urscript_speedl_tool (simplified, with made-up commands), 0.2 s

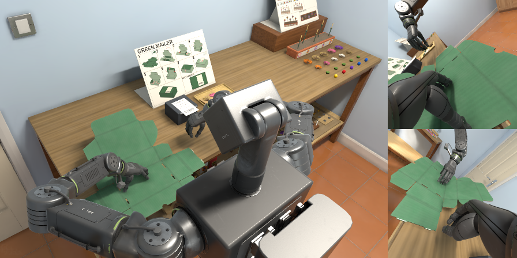R 50 885 942, -9 100 5, -95 -7 -29, 7, tips 20 33 104, 18 53 106, 3 51 107, -11 49 103, -23 50 92. L -173 957 729, 0 100 1, -75 1 -66, 81, tips 13 11 103, 18 -89 104, 4 -90 105, -11 -90 102, -24 -88 86. Base. Camera 1770, 4 67 74, 100 -5 0

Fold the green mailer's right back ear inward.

right: speedl(in_tool([0.000, 0.000, 0.000, 0.00, 0.00, 0.00]), a=5)
right: rq_move(160)
right: set_thumb([0.103, 0.137, -0.108])
right: set_index([0.016, 0.204, -0.078])
right: set_middle([-0.001, 0.251, -0.040])
right: set_ring([-0.016, 0.204, -0.023])
right: set_little([-0.036, 0.117, -0.015])
left: speedl(in_tool([0.000, 0.000, 0.000, 0.00, 0.00, 0.00]), a=5)
left: rq_move(0)
left: set_thumb([0.000, 0.000, 0.000])
left: set_index([0.000, 0.000, 0.000])
left: set_middle([0.000, 0.000, 0.000])
left: set_ring([0.000, 0.000, 0.000])
left: set_little([0.000, 0.000, 0.000])
set_base([0.000, 0.000, 0.00])
